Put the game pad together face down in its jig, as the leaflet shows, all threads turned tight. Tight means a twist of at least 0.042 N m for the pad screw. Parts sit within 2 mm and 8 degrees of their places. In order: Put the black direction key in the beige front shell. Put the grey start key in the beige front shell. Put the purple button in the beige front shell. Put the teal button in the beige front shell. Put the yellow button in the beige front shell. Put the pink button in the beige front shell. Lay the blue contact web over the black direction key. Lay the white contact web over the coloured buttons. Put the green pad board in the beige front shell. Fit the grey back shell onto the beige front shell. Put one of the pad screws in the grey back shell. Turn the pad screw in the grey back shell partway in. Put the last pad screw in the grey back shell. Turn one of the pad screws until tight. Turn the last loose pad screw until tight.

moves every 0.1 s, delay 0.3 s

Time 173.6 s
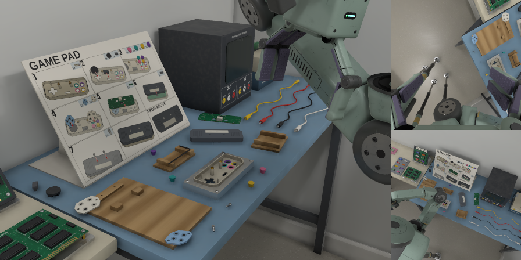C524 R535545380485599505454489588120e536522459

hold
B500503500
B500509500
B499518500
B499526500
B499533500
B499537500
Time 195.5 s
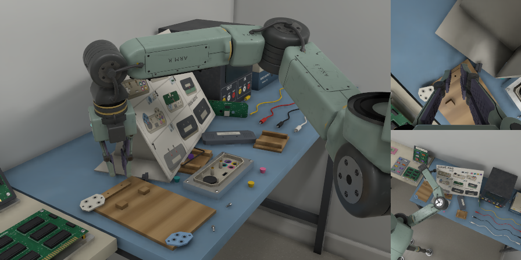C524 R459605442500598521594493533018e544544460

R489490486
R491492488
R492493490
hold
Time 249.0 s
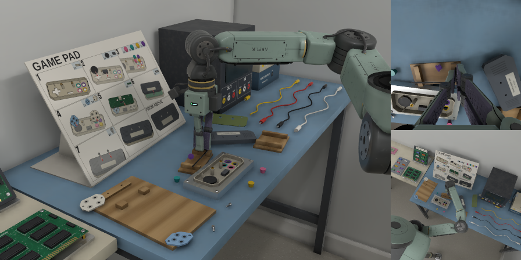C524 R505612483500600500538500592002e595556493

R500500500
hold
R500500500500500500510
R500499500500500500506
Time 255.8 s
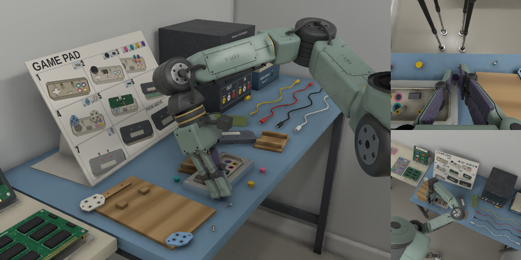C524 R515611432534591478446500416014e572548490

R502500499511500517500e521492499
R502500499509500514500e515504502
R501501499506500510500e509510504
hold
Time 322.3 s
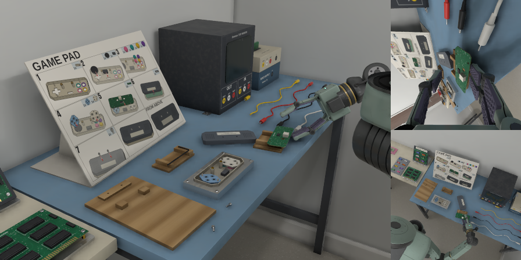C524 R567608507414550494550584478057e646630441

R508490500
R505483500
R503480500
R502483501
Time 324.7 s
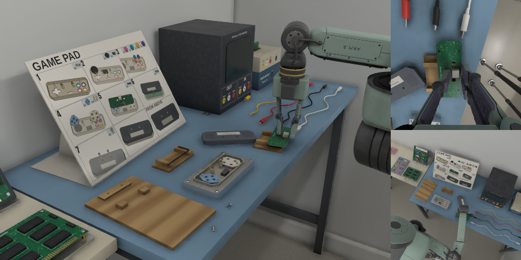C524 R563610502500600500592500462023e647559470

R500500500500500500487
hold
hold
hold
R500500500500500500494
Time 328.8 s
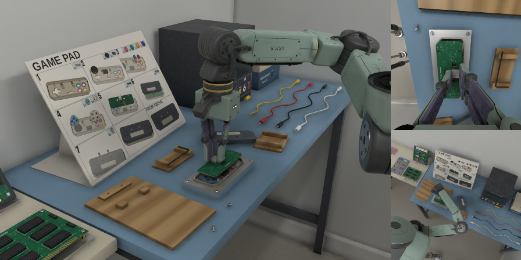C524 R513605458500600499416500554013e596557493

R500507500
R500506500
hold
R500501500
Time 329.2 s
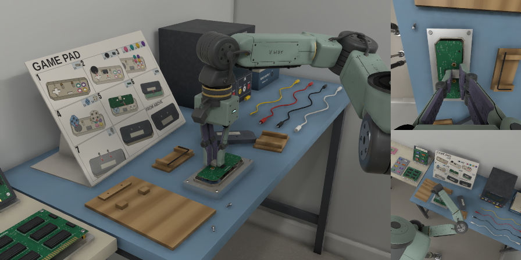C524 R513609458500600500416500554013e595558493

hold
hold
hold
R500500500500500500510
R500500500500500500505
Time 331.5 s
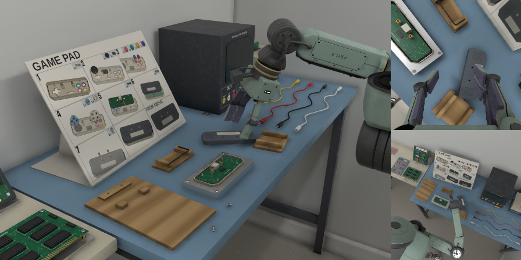C524 R532601495460591511478479595068e642576475

R503500505
hold
hold
hold
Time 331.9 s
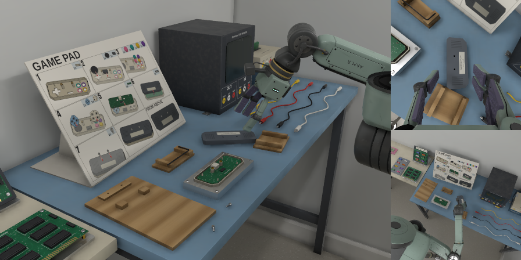C524 R535601503453587517496478597068e646580471

R491508503494498501500
R483516506488497502500
R478523508485496502500
R478523507485496502500
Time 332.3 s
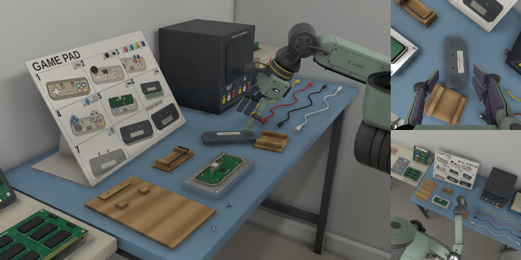C524 R535602503453587515495481598068e645580472

R483519504
R490513501497499501500
R496507500500500500500
hold
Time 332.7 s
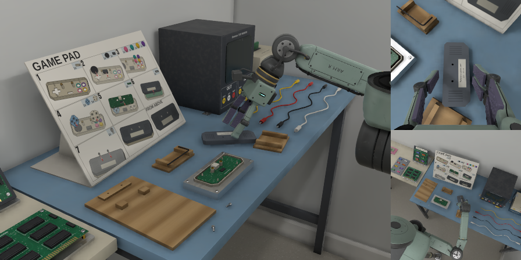C524 R526611506451587495490500600068e637586478

hold
hold
R500499500500500500487
hold
R500500500
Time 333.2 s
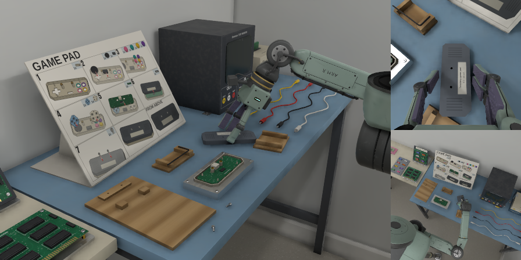C524 R525613506451587495490500600069e636587479

hold
hold
R500500500500500500493
R500494500
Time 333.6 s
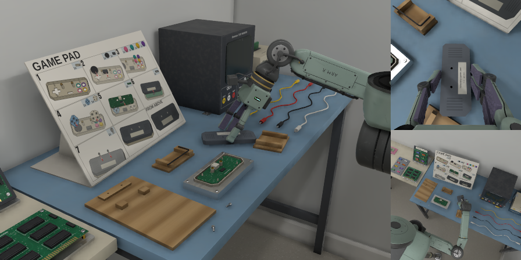C524 R525613506451587495490500600060e636587479

R500482500500500500504
R499474497500505500500
R497474492500513500500
R494481486500521500500e502484500
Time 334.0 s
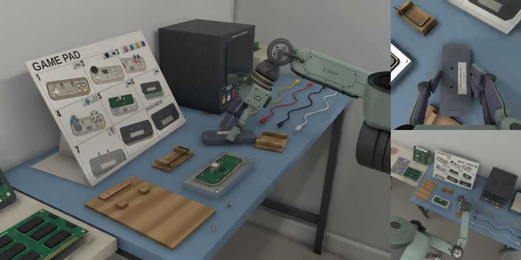C524 R525608506450587496491500600059e636585479

R491489482500528501500
R489494480500533501500
R490496478500535500500
R490496477500535500500
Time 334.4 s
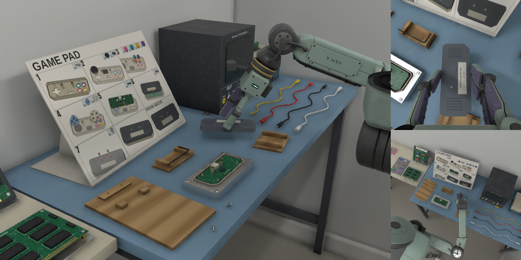C524 R522601500452587512524500597059e637578479

R491497477499535501500
R491498475499536501500
R493499475499535500500
R494500473500536500500
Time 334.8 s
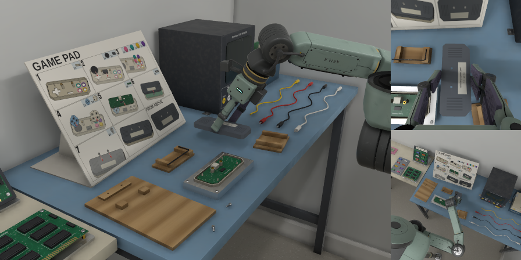C524 R518600490463586534568500573059e630565483

R495501472500535500500
R496501470500536500500
R497502469499536500500
R498503468499535500500
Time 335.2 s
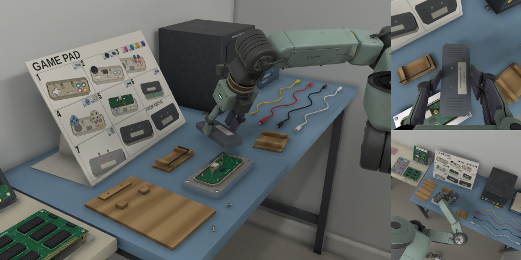C524 R516600480481586547593500537059e610550489

R499504467499536500500
R500504468500536500500
R500504468500535500500
R499507473500529500500e464484488
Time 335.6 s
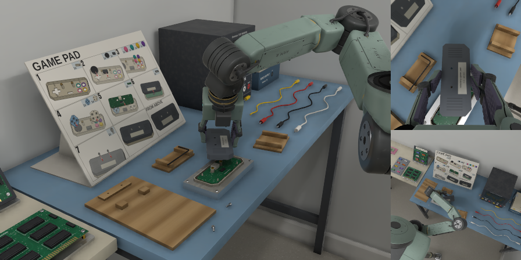C524 R515601467506587550599500488059e585541489

R499512482499519500500e479485489
R500512491499510501500
hold
hold
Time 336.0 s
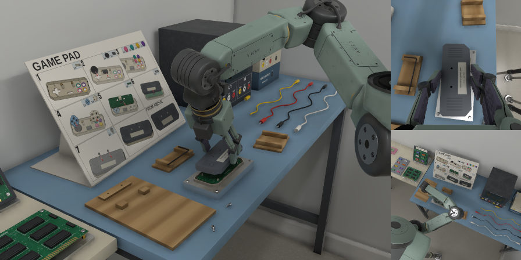C524 R515604456526586544586500449059e569535485

R500500500500500500500
hold
hold
R500502501
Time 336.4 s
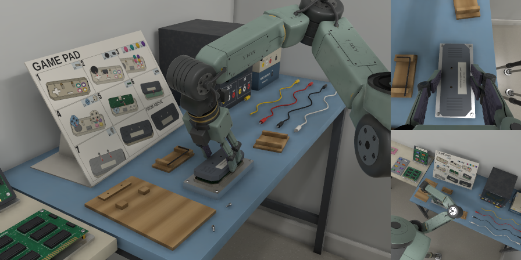C524 R515606456526587542584500447059e569535485

R500505501
R500506501
R499504500
hold
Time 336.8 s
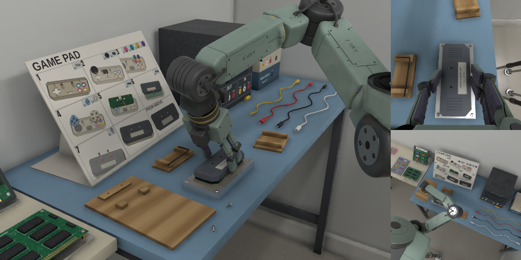C524 R515607456527587542584500446059e569536485

R500501500
hold
hold
R500500500500500500510
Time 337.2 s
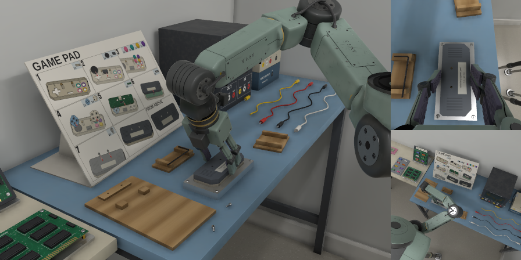C524 R515608456526587542585500447059e568536485

R500500500500500500505
hold
hold
hold
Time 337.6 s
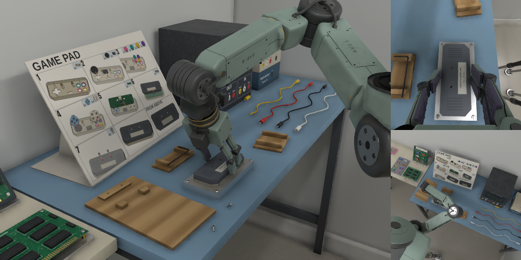C524 R515608456526587542585500447067e568536485

hold
R499490497
R497481492499499500460
R496482476494493501460
R496490460489487502460
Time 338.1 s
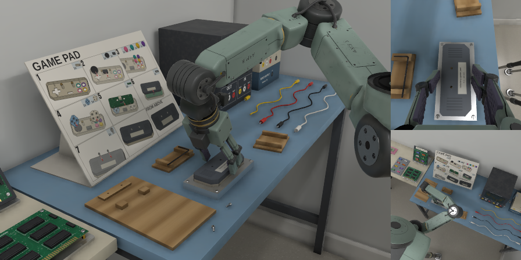C524 R515607456526587542585500447064e568535485

R497495450486483503460
R496498448485482504466e488514504
R496499447484481504500e484518504
R496499447484481504500e481520503
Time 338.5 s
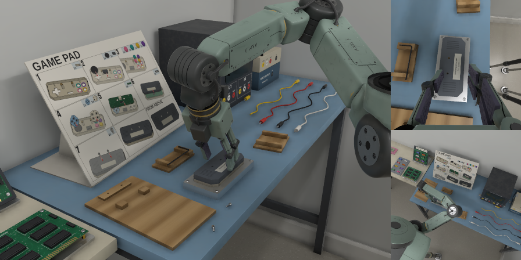C524 R513602444519591536591497458042e566535484

R496499447484482503500
R495499448484482503500
R496500455487484503500
R497500462489487503500
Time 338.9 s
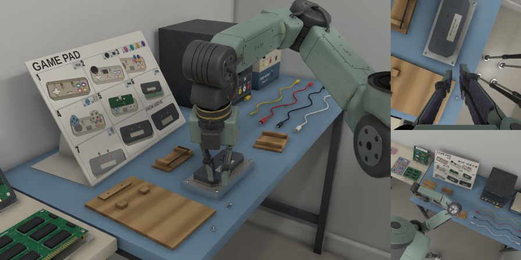C524 R512601422507598519599497484012e558542485

R498500475492491502500
R498500486495495501500
hold
hold
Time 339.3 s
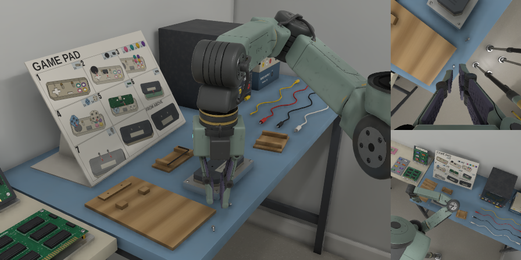C524 R510600405500600503600499505012e551546483

R500500500
hold
R500501501
R500508504
R499516508500501500500
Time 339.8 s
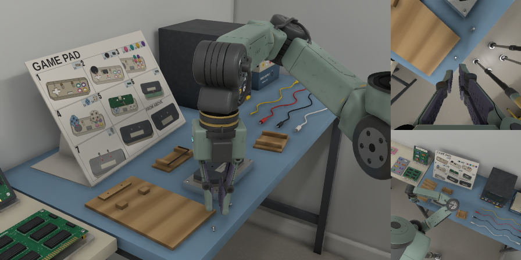C524 R510600403500600500600500508012e550547483

R498522510500502500500e506514507
R499524509e505516507
R500523506500501500500
R500520503
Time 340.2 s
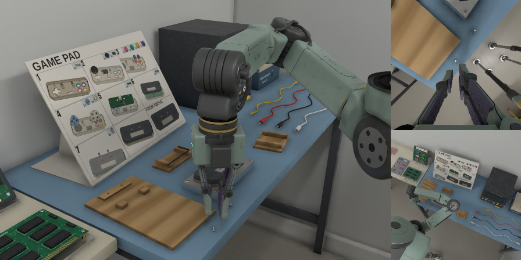C524 R510606405500600500600500507012e552550485

R500515501
R500511500
hold
hold
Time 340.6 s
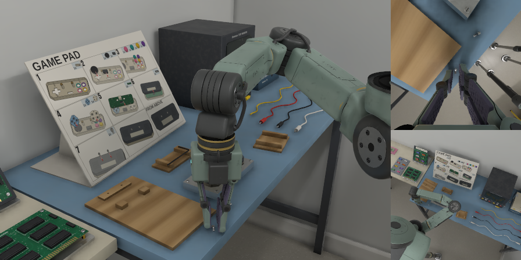C524 R510615407500600500600500506012e553555487

hold
R500500500500500500488
hold
hold
hold
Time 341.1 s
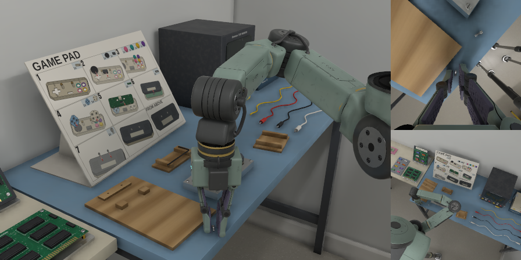C524 R510616407500600500600500506012e553555487

hold
hold
R501495500
R503485501
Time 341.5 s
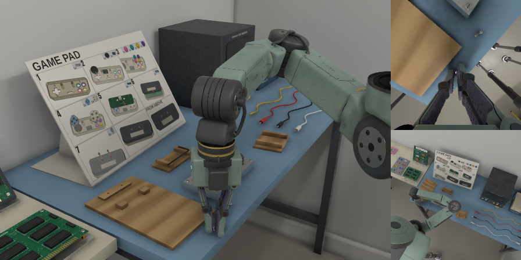C524 R510616407500600500600500506006e553555487

R507485502
R511499503
R510511503
R505513502
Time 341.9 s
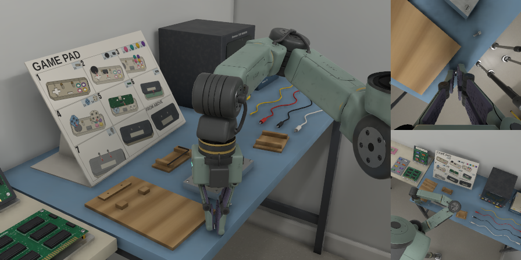C524 R510612407500600500600500506006e554553487

R501508501
hold
hold
hold
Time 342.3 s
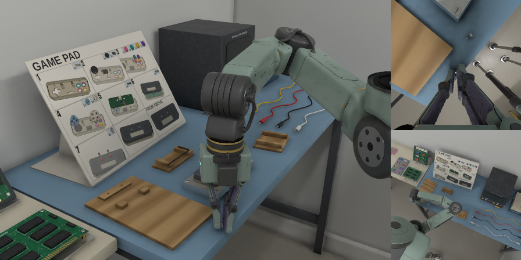C524 R513615408500600500600500506006e556555488

R500500500500500500510
R500500500500500500507
hold
hold
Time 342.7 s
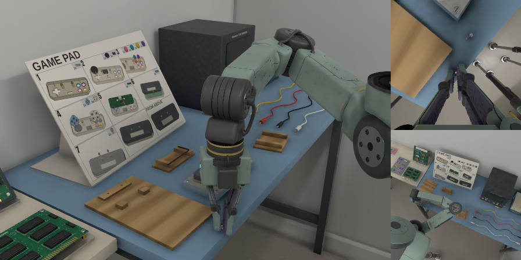C524 R514616408500600500600500506007e556555488

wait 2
R500496506500501500503
R499493511500502500500
R499498509e508506504
R500505504e502508502
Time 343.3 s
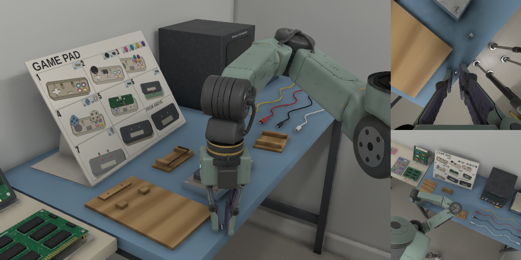C524 R514615409500600500600500505014e557555488

R500506501e501504502
hold
hold
hold
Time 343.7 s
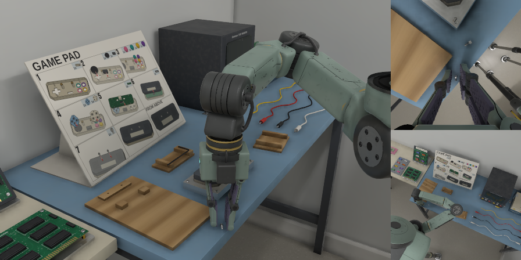C524 R513616411500600500600500504016e559556489

R500500500500500500484
R500501500
hold
hold
hold
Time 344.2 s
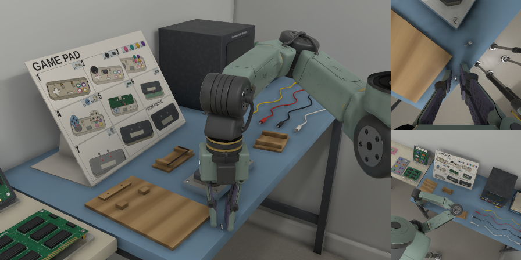C524 R513616412500600500600500504011e559556489

hold
hold
hold
R500494500
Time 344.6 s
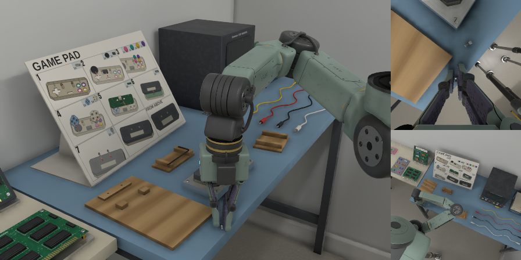C524 R513616412500600500600500504006e559556489

R500484500
R502473504501501500500
R505465511504503499500
R510470524508507497500
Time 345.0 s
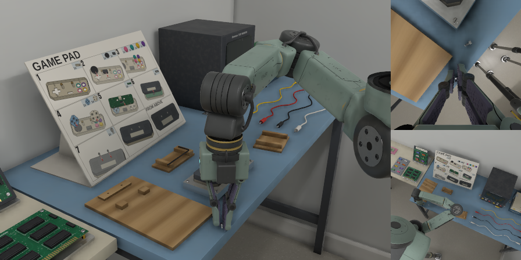C524 R513613412500600500600500504006e560555489

R515484538512511496500e524480500
R519496548515513495500e529484501
R521500551517514495500e529483499
R522500552518515495500e529482497
